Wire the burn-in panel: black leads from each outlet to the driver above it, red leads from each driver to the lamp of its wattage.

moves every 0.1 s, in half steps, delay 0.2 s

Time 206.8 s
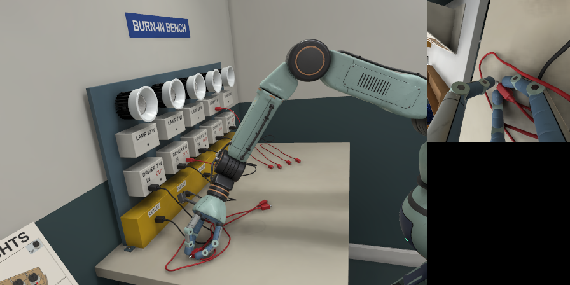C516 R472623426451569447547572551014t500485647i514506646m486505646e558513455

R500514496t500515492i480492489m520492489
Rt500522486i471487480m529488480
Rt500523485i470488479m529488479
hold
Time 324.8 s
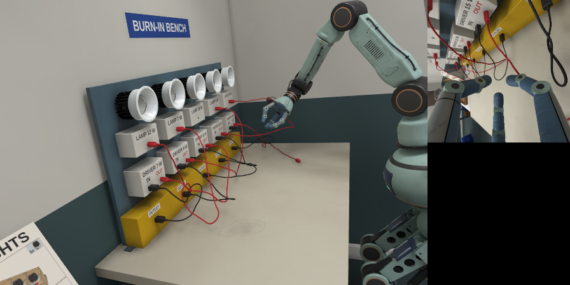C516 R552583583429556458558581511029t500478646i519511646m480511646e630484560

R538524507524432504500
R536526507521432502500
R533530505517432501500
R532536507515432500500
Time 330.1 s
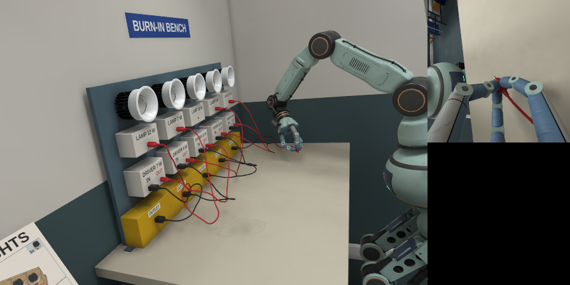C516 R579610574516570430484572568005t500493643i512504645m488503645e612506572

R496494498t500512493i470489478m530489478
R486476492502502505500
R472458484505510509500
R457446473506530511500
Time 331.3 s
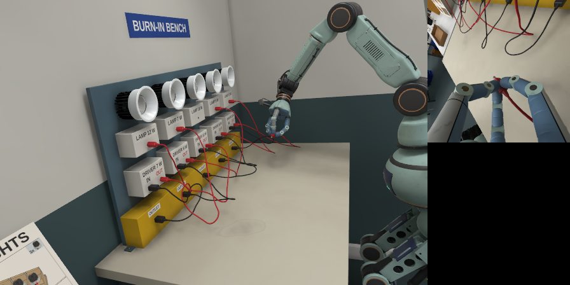C516 R552586560455568442531573560005t500494643i512505645m488504645e625484555

R428452459470568500500
R426452460466568499500
R423454461464564498500
R423456461460562498500t500509495m532490476
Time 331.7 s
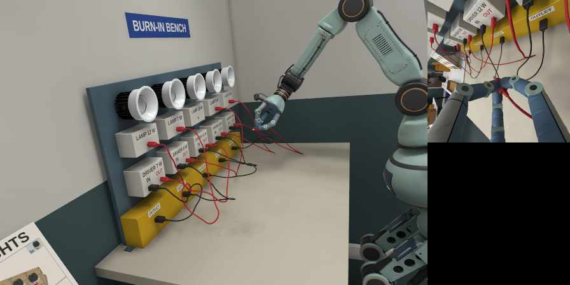C516 R535575552430559460555581522005t500494643i512505645m488504645e630477544

R421456462455560498500
R417456465452558499500
R416460467452554499500
R419466470455546498500
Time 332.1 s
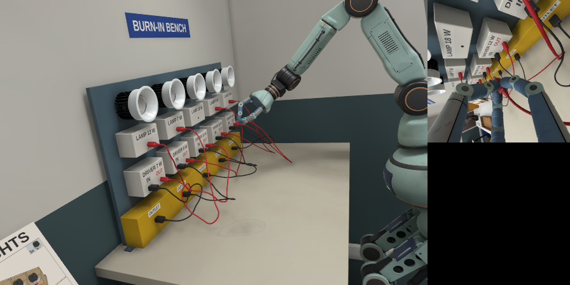C516 R517565545416551479555579471005t500493643i512504645m488504645e630475537

R423472476461538501500t500508496i468490476m532491476
R433480485469528502500
R447490493480518502500
R461496501
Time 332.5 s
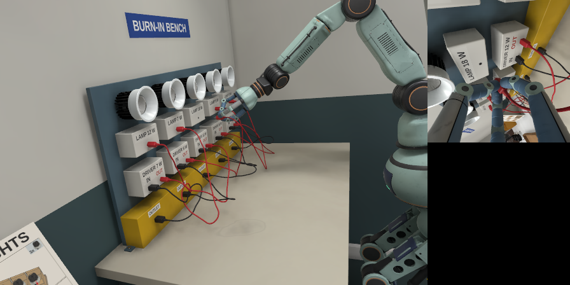C516 R500558540412546491540563434005t500493643i512504645m488504645e625477533

R475500502
R490500502499502502500
R497500501t500507496i468491476m532492476
hold
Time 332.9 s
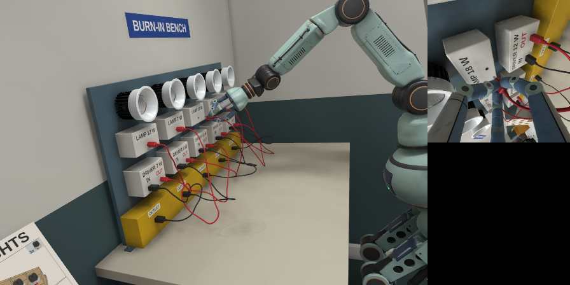C516 R492557540411545493535559428005t500493643i512504645m488504645e620480533

Rt500506497
hold
hold
hold
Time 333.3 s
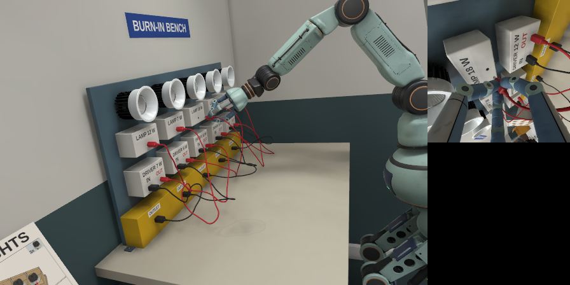C516 R492557540411545494535559427005t500493643i512505645m488504645e619480533

hold
R494498504502498501500t500505497
R486498507t500505498
R482500507502498501500i467491475m533492476
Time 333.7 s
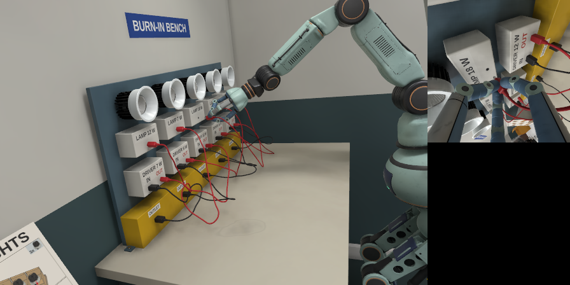C516 R492557540411545494535559427005t500493643i512505645m488504645e619480533

R483500508t500505498
R486498507
R487500505
R487500505t500504498
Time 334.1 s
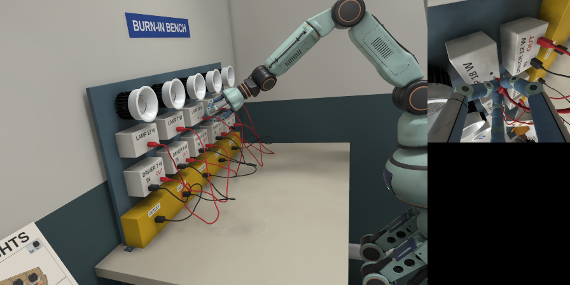C516 R489557542411544493535560429005t500493644i512505645m488504645e617482533

R490500504
R491498505
R489500506
R485502505
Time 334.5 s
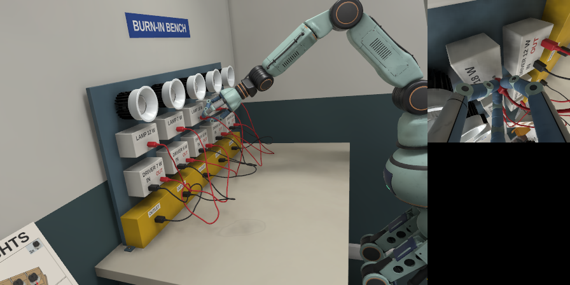C516 R486557543411544493535560429005t500493644i512505645m488504645e615483534

R482502506t500503499i467491474m533492475
R481502505
R478504506
R481504505
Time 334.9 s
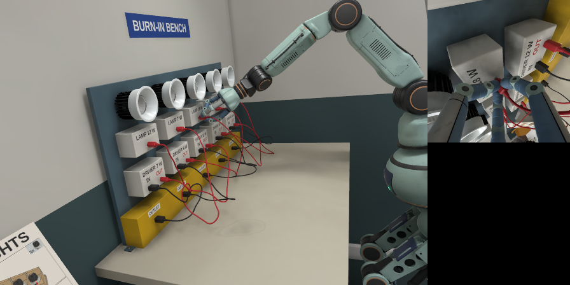C516 R485557543411544493536560429005t500494643i511506644m488505645e614484534

Rt500515490i474485481m527486480
hold
Rt500514490
Rt500513491
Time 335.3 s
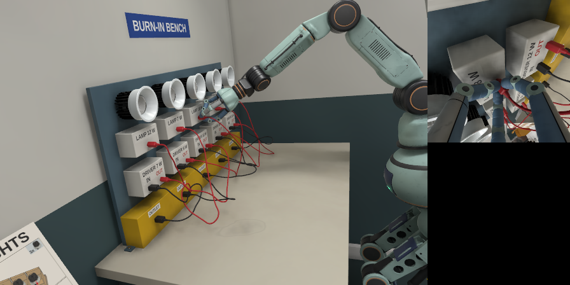C516 R484557544411544493536560429005t500495642i512506644m488505645e613485535

Rt500512492i473486481
R491504501
R498502499
R505502498t500508495i481491488m519491488
Rt500502499i495498498m505498498
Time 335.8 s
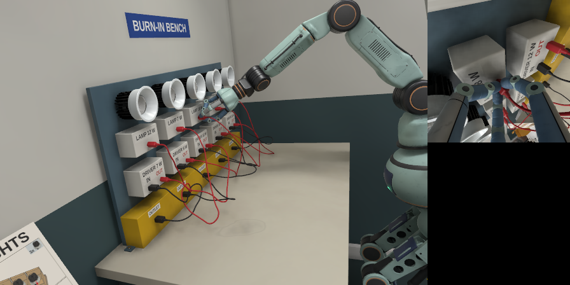C516 R484557544411544493535560429004t500496642i512505644m488504645e613485535

R505500498t500499500i501501500m499501500
R510498498t500497500i503503500m498503500
R514496497t500493500i505504500m496504500
R523492497t500488502i506506500m495506500
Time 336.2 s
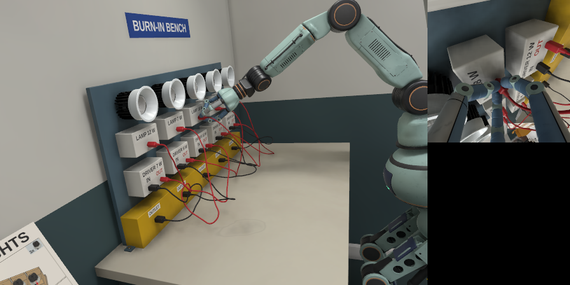C516 R485557544411544493535560428007t500494642i513505645m487504645e614484534

R531490498t500489503i505505501m495505501
R542486498t500492503i502502501m497503501
R551482493t500487502i507505501m492506501
R559474484t500481502i513508501m486509501
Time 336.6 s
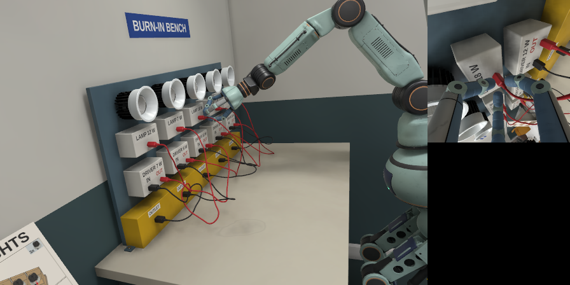C516 R489555543411544493535560428023t500483644i519510645m482509645e618481534

R562466476
R564464473
R562464472i504502500
R562464472
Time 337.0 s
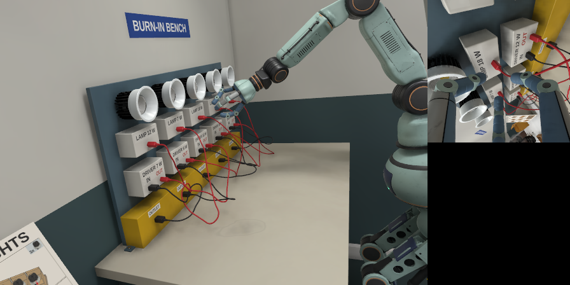C516 R502549540410544493535561428052t500466647i529517647m471517647e630474531

R562464472
R564464473
R564466473
R562466472500498500500
